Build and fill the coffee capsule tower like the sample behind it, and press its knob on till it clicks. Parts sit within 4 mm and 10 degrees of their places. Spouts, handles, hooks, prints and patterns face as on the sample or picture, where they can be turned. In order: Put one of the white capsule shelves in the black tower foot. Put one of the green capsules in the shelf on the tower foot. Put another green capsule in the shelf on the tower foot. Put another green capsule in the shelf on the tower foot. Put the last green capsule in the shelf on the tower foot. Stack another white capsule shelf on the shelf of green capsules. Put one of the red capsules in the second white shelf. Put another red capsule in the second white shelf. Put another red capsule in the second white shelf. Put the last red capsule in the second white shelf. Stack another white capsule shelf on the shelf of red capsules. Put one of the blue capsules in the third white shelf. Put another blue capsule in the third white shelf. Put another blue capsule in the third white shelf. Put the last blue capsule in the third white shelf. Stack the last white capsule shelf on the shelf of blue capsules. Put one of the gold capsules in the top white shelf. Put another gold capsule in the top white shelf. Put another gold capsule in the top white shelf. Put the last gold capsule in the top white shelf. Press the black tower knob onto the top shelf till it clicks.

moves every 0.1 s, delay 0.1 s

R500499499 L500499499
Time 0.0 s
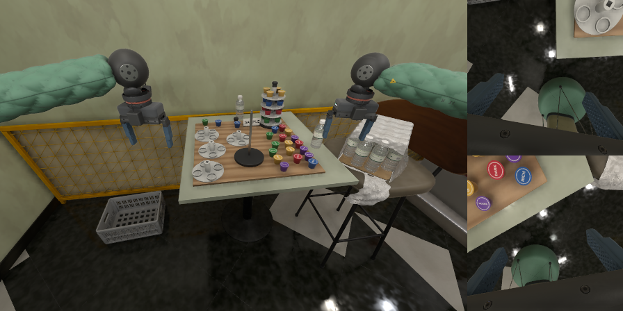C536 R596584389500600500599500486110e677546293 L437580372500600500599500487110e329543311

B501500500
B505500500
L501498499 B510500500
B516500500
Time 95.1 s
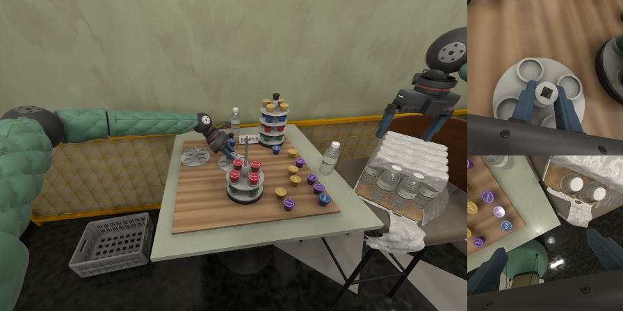C536 R621570364500600500599500486110e690544263 L502632423565574485477500403025e371557354

L499488498500500500496
L500477496
L501461493500498500500e499483499
L502452488500497500500e497475497
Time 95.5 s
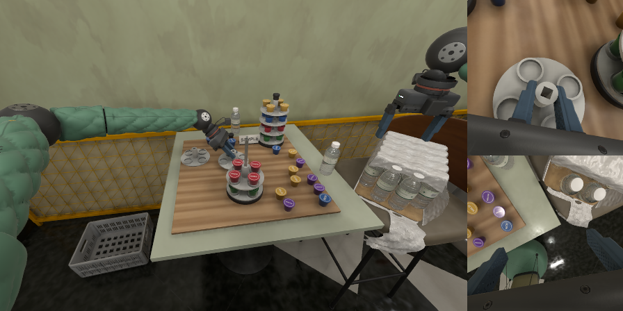C536 R621570364500600500599500486110e690544262 L503626422565574485477500403025e371555353

L503444486500496500500e495472495
L503444484500495500500e496474495
L503443484500495500500e494475493
L503445484500495500500e496473493
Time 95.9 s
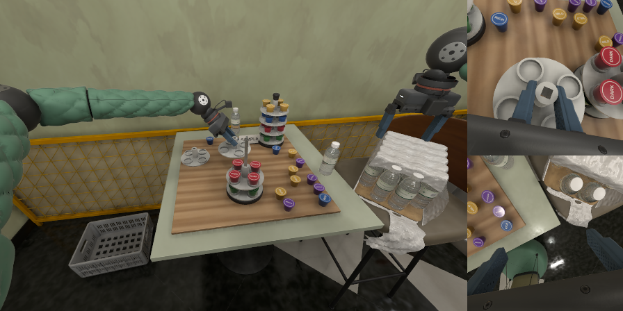C536 R621570364500600500599500486110e690544263 L504604417566575490484500401025e367543350

L503445484500495499500e497474493
L503444483500495499500e498474493
L503445481500496500500e497475492
L505447478500496500500e498475492
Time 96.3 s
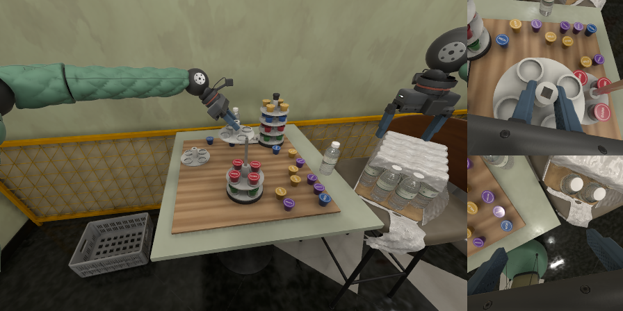C536 R621570364500600500599500486110e690544263 L506582410567574494491500400025e363530345

L506455473500495500500e499477492
L507462469500495500500e499479492
L509472462500496500500e498482492
L510484456500496500500e498484492
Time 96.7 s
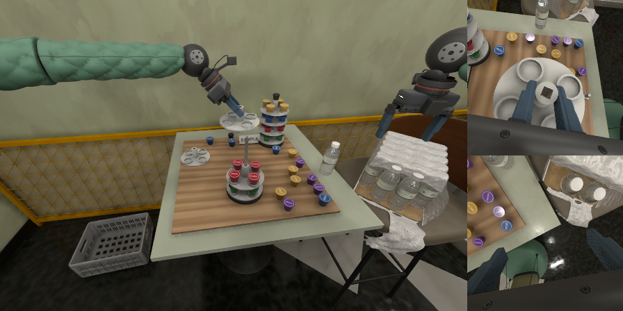C536 R621570364500600500599500486110e690544263 L509565399567575499498500400025e361519340

L510497455500496499500e499486493
L508505461499497499500
L506510471
L503510481500499500500
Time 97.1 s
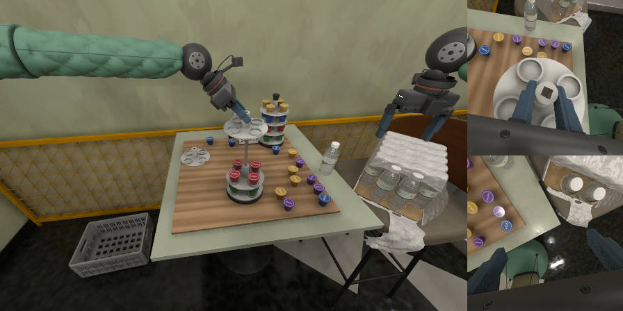C536 R621570365500600500599500486110e690544263 L513565383567574502503500400025e359512336

L501506492
L499501496500500500500
hold
hold
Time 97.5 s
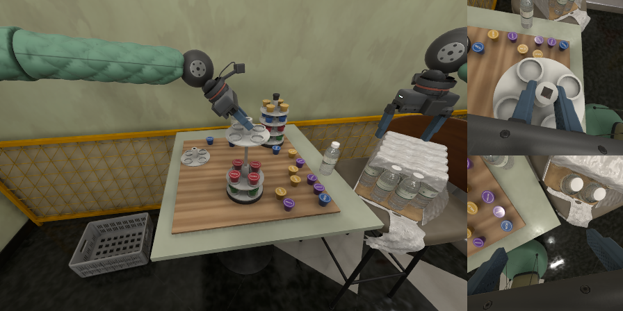C536 R621570365500600500599500486110e690544263 L514567380567574502504500400025e359512335

L499499499
L499501499
L499504499
L498505499
L498505499
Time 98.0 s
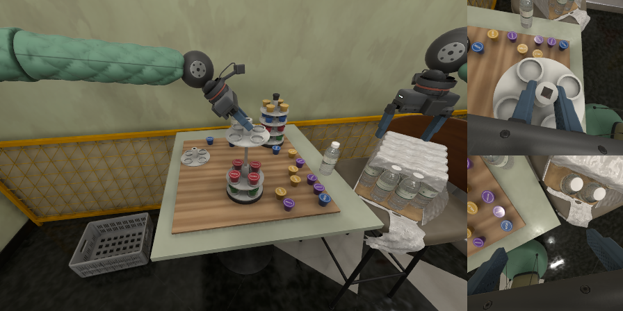C536 R621570365500600500599500486110e690544263 L514568380567574502504500400025e359512336

L498504499e505504505
L499504499500501500500e505502505
L499504499
L499504499
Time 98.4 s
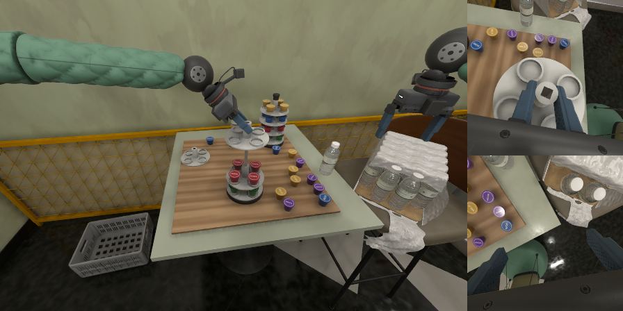C536 R621570365500600500599500486110e690544263 L514570380567574502503500400025e359513336

L498504499
L498503499
L499502499
hold
